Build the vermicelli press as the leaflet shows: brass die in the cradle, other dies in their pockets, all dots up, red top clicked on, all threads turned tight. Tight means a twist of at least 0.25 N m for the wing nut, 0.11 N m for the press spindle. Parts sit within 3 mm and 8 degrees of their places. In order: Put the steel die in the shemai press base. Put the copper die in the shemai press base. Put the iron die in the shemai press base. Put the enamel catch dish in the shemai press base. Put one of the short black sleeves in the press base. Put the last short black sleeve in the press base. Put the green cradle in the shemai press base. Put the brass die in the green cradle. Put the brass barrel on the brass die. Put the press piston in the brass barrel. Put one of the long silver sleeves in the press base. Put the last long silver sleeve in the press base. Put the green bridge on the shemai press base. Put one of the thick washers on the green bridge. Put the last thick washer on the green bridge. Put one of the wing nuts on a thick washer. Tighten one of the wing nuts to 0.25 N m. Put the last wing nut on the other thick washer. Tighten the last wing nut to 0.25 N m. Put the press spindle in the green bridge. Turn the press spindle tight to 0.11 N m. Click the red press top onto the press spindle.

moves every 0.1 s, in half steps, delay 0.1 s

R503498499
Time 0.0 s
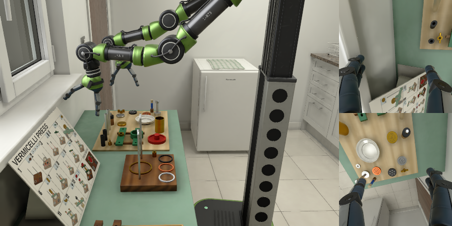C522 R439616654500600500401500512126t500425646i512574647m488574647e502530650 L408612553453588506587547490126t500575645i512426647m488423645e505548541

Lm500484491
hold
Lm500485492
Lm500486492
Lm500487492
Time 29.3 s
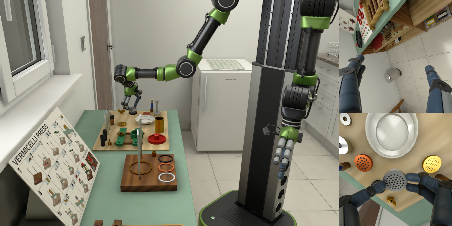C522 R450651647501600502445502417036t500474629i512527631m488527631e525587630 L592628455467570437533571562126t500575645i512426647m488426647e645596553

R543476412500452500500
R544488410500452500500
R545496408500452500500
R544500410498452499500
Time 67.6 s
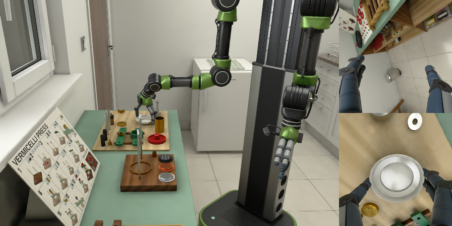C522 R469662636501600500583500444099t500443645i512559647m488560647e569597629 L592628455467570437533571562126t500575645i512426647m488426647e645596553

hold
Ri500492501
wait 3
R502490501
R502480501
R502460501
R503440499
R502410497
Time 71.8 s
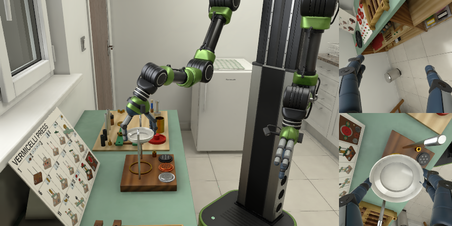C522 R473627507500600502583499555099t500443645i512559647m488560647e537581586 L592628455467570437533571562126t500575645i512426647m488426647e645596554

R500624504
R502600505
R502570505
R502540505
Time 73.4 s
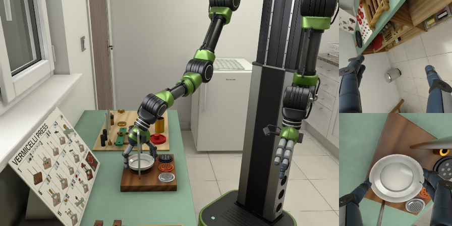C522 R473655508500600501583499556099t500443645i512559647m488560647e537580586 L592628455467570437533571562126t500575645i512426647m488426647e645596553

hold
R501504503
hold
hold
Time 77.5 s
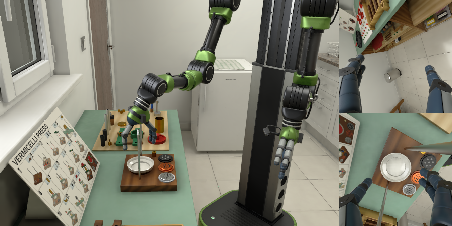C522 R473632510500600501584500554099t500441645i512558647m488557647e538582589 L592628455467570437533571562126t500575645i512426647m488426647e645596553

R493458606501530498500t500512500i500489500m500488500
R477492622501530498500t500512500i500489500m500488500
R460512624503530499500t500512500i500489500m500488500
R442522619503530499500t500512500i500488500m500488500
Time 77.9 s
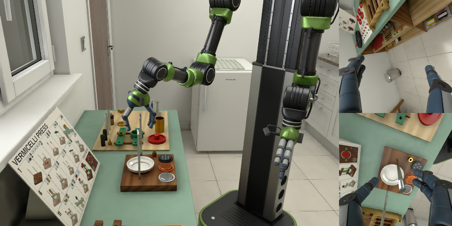C522 R472622525501600500592499540070t500456646i512545647m488543647e541587597 L592628455466570437533571562126t500575645i512426647m488426647e645596553

R431526610501530498500t500510500i500488500m500489500
R420526602501530498500t500505500i500495500m500495500
R414526599500530500500t500504500i500494500m500496500
R409524596502530501500t500504499i500497499m500497499
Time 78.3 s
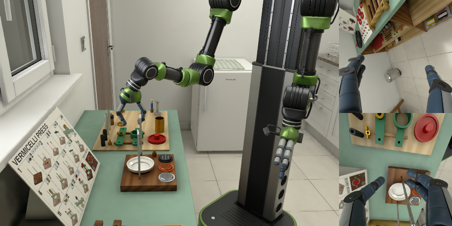C522 R460626544502600501597498523046t500468646i512532647m488530647e540589604 L592628455467570437533571562126t500575645i512426647m488426647e645596553

R406524594502530501500t500510497i500492498m500492498
R405524591500530500500t500501500i500498500m500499500
R404528588500530500500t500497501
R407534587500530500500m500503501
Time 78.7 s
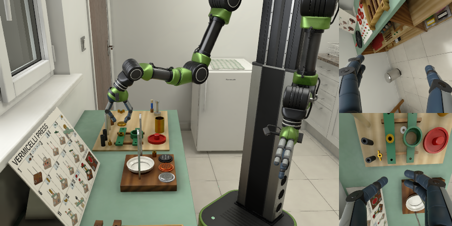C522 R445631560503600501600497506034t500475644i512527646m488525646e533587607 L592628455467570437533571562126t500575645i512426647m488426647e645596553

R409542584502528501500
R421554575500526500500
R434562564499522502500
R457560544499514502500
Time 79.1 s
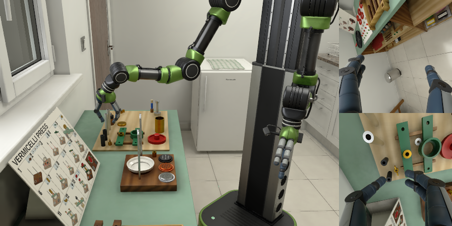C522 R429638574504600500599496489041t500470645i512528647m488528647e523583609 L592628455467570437533571562126t500575645i512426647m488426647e645596553

R477548524
R492528509
hold
R502502501
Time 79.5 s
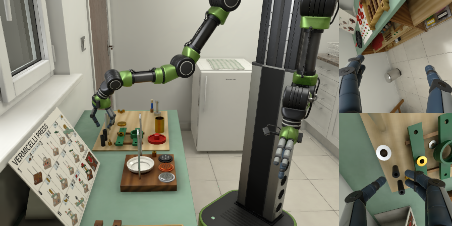C522 R423647580503600499598496483041t500470646i512528647m488528647e518580609 L592628455467570437533571562126t500575645i512426647m488426647e645596553

hold
hold
hold
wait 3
R502512501t500505500i500495500m500495500
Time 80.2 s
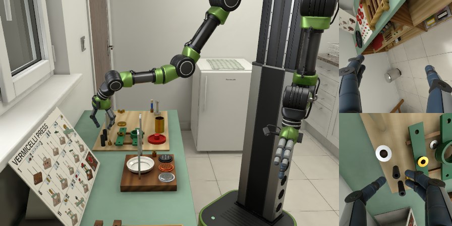C522 R423648580503600500598497483041t500470646i512528647m488528647e518580609 L592628455467570437533571562126t500575645i512426647m488426647e645596553

R503526502
R504536500502500501500t500505500i500495500m500495500
R503536499t500505500i500495500m500495500
R503524499t500505500i500495500m500495500
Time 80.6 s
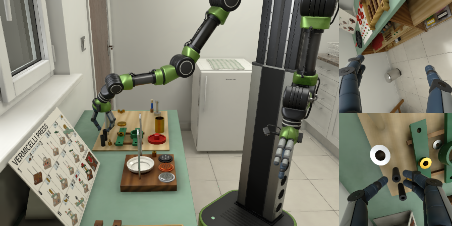C522 R423652580503600500598497483031t500476645i512523647m488523647e518580609 L592628455467570437533571562126t500575645i512426647m488426647e645596553

R502512501t500505500i500495500m500495500
Rt500505500i500495500m500495500
Rt500505500i500495500m500495500
Rt500505500i500495500m500495500
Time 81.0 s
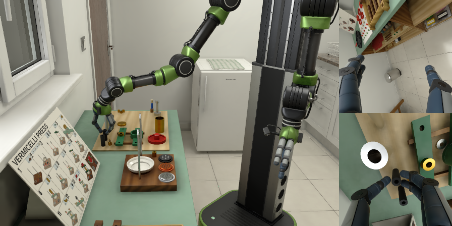C522 R423655580503600500598497483018t500482645i512517647m488517647e517579609 L592628455467570437533571562126t500575645i512426647m488426647e645596553

Rt500505500i500495500m500495500
Rt500501500i500495500m500495500
Rt500503499i500498499m500498499
Rt500506497i500496498m500496498
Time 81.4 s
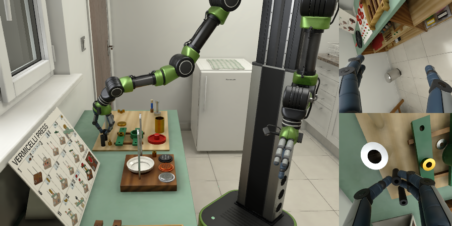C522 R423655580503600500598498483012t500484646i512513647m488513647e517579609 L592628455467570437533571562126t500575645i512426647m488426647e645596553

Rt500509496i500495497m500495497
hold
Rt500508497i500494498m500494498
hold
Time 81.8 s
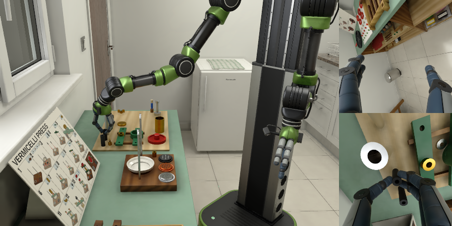C522 R423655580503600500598498483009t500487645i512513646m488513646e517579609 L592628455467570437533571562126t500575645i512426647m488426647e645596553

hold
hold
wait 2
R502482501
R503464499
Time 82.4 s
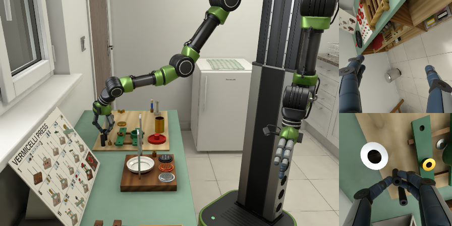C522 R423655580503600500598498483009t500487645i512513646m488513646e517579609 L592628455467570437533571562126t500575645i512426647m488426647e645596553

R507446495
R516436488
R537430468
R556428446
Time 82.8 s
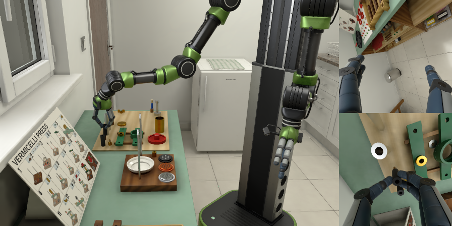C522 R424646578502600500599498483009t500487645i512513646m488513646e519581609 L592628455467570437533571562126t500575645i512426647m488426647e645596553

R572430426499500497500
R579434414
R576436405
R572436401
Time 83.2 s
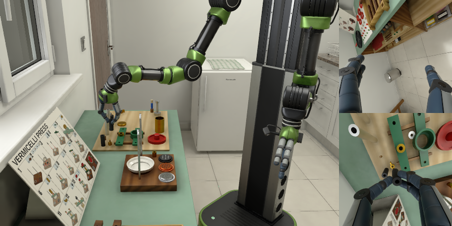C522 R436634566503600500598497483009t500487645i512513646m488513646e526584606 L592628455467570437533571562126t500575645i512426647m488426647e645596553

R565436397
R561436397501500498500
R558438393
R554438393500500496500
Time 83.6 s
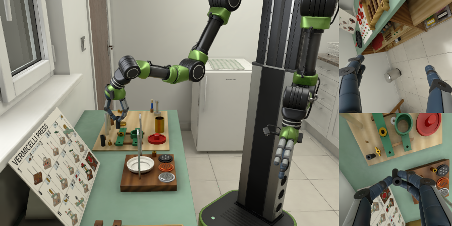C522 R446624548503600500598497483009t500487645i512513646m488513646e529583599 L592628455467570437533571562126t500575645i512426647m488426647e645596553

R551436389
R550436391
R550436391
R550438391
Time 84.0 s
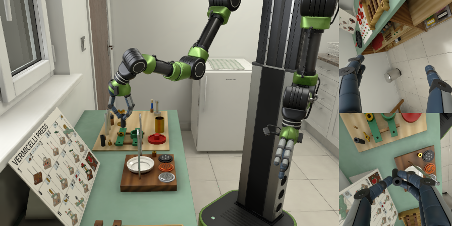C522 R455613529505600500598495483009t500487645i512513646m488513646e528578588 L592628455467570437533571562126t500575645i512426647m488426647e645596553

R550436388
R550436388499500497500
R550438388
R549440390t500506498i500493497
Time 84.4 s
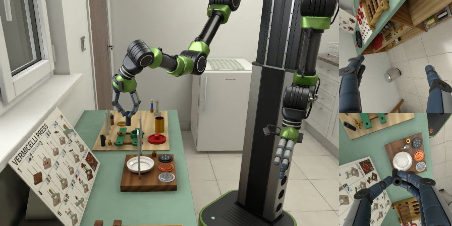C522 R463603510505600501598495483009t500487645i512513646m488513646e527569576 L592628455467570437533571562126t500575645i512426647m488426647e645596554

R548448394
R544456401
R537476422
R525492448
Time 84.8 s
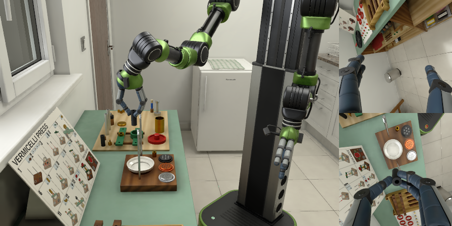C522 R471595491506600501598494483009t500486645i512512646m488513646e528556563 L592628455467570437533571562126t500575645i512426647m488426647e645596554

R515502474
R505502491498500499500
hold
hold
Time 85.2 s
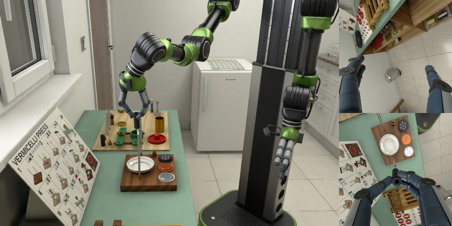C522 R473595486506600500598494483009t500486645i512512646m488513646e529550558 L593628455467570437533571562126t500575645i512426647m488426647e645596554

hold
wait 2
R502498505
hold
hold
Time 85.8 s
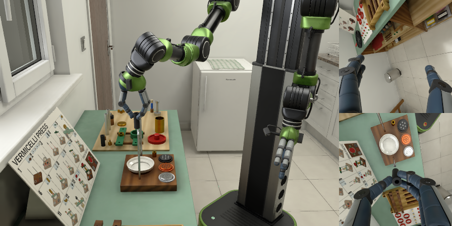C522 R473595486506600500598494483009t500486645i512512646m488513646e528550558 L593628455467570437533571562126t500575645i512426647m488426647e645596554

hold
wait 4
R501502510
R502504517499500502500
R504506521
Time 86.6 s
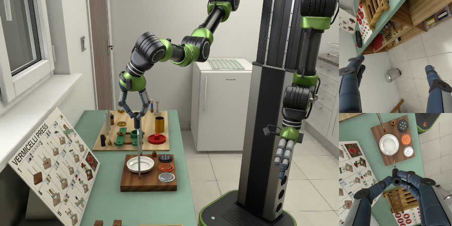C522 R473595487506600500598494483009t500486645i512512646m488513646e529551558 L592628455467570437533571562126t500575645i512426647m488426647e645596554

R504506521498500503500
R503510515
R501512510
R502512505
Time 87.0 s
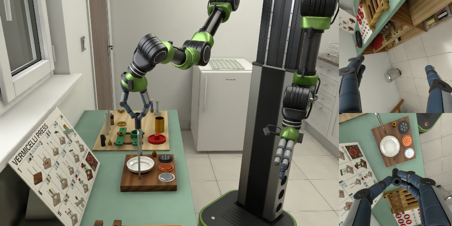C522 R474597489505600499598495483009t500486645i512512646m488513646e530555561 L592628455467570437533571562126t500575645i512426647m488426647e645596554

R501512503
hold
hold
hold
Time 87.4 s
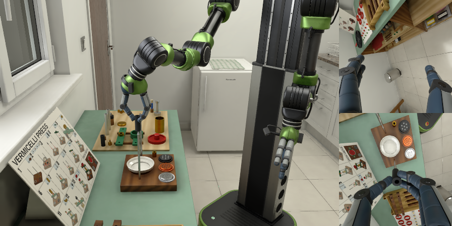C522 R474599489505600499598495483009t500486645i512512646m488513646e530556561 L592628455467570437533571562126t500575645i512426647m488426647e645596554

Ri500494498m500493497
hold
hold
hold
hold
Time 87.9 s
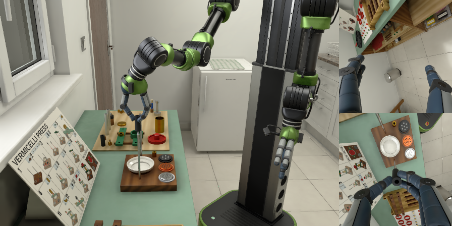C522 R474599489505600499598495483009t500486645i512512646m488512646e530556561 L592628455467570437533571562126t500575645i512426647m488426647e645596554

hold
R501510503
R501520503
R502528504
R502530504497500501500
R502536505487502502500
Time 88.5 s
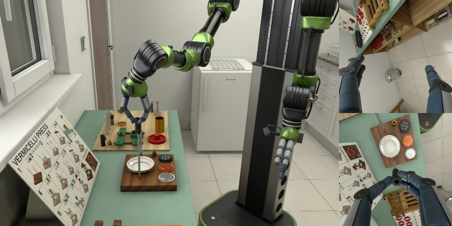C522 R474602489505600500598495483009t500486645i512512646m488512646e530556562 L592628455467570437533571562126t500575645i512426647m488426647e645596554

R502542505477502503500
R501552510465502505500
R501560510457502508500 L501498503
R500566512452502507500
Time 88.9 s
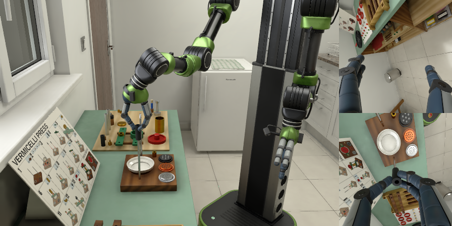C522 R474609489503599489598495483009t500486645i512512646m488512646e532564567 L592628455467570437533571562126t500575645i512426647m488426647e645596554

R501568510452502507500
R502570508455502507500
R502576508461502508500
R502590505474502506500
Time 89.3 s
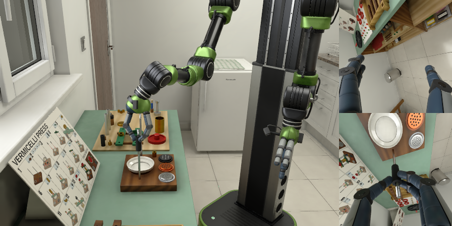C522 R474620490498593463598495483009t500486645i512513646m488513646e538577581 L593628455467570437533571562126t500575645i512426647m488426647e645596553

R500602504
R501608503495500502500
R501604503
R501584503
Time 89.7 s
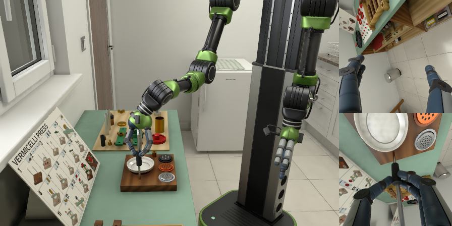C522 R474637490496588453598495483010t500486645i512513646m488513646e540582586 L593628455467570437533571562126t500575645i512426647m488426647e645596553

R501560503
R501540503
R501528503
R501518503
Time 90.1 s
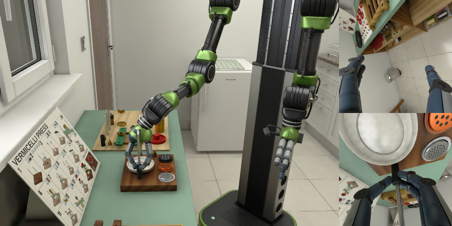C522 R474649490496588453598495483010t500486645i512513646m488513646e539581585 L592628455467570437533571562126t500575645i512426647m488426647e645596553

hold
hold
hold
Rt500505499i500495499m500495498
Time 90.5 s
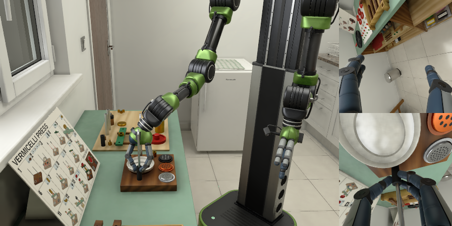C522 R474650490496588452598495483010t500486645i512513646m488513646e539580584 L593628455466570437533571562126t500575645i512426647m488426647e645596553

R500504504t500502500i500498500m500498500
Rt500499500i500501500m500501500
R502502505t500498500i500502500m500502500
R505492516t500497500i500503500m500503500
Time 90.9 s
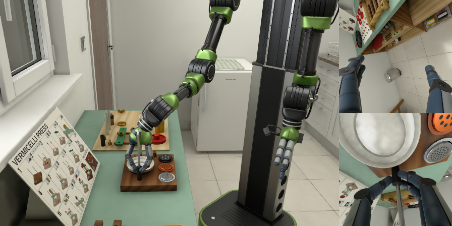C522 R474651490496588452598495483011t500486645i512514646m488514647e539580584 L593628455467570437533571562126t500575645i512426647m488426647e645596553

R507478529t500496500i500504500m500504500
R509460544t500488500i500512500m500513499
R509446553t500488500i500512501m500514499
R509428544m500510499
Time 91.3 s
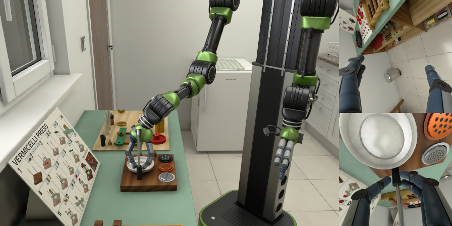C522 R475648494496588452598495483023t500480645i512519646m488520647e541583589 L592628455467570437533571562126t500575645i512426647m488426647e645596553

R506412531m500503500
R501392514i500502500
R498378508503500499500
R488368509508500498500
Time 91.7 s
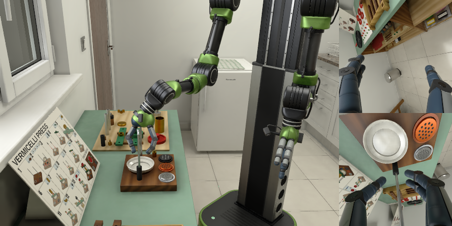C522 R476634500496588452598496483041t500471645i512528647m488529646e544587595 L593628455467570437533571562126t500575645i512426647m488426647e645596553

R477370517513500498500
R452400532516498495500
R427438548518498496500
R411484567520498497500
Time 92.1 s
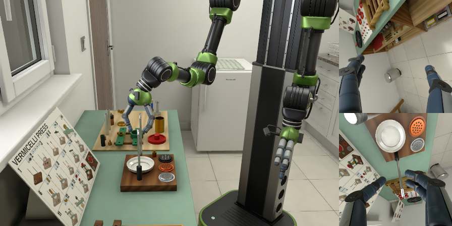C522 R472613502496590457598496483041t500471645i512528647m488529646e540584591 L593628455467570437533571562126t500575645i512426647m488426647e645596553

R406516580520500497500
R412536590520500497500
R418542596520500497500
R424544602519500499500
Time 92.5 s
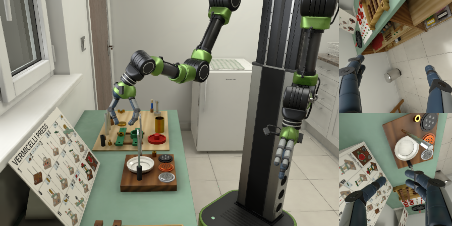C522 R457614514499595468598495483041t500471645i512528647m488529646e532581591 L592628455467570437533571562126t500575645i512426647m488426647e645596553

R428546604519500499500
R430546607519500499500
R432546608519500499500
R433548607519500499500
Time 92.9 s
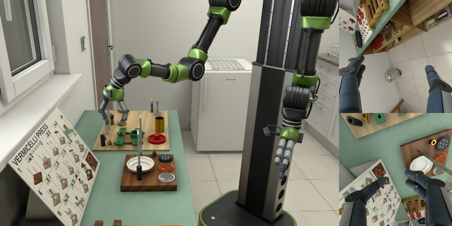C522 R444622532500598479598496483041t500471645i512528647m488529646e527580595 L592628455467570437533571562126t500575645i512426647m488426647e645596553

R435550606520500497500
R436556604520500497500
R438562601519500499500
R445570589517498498500
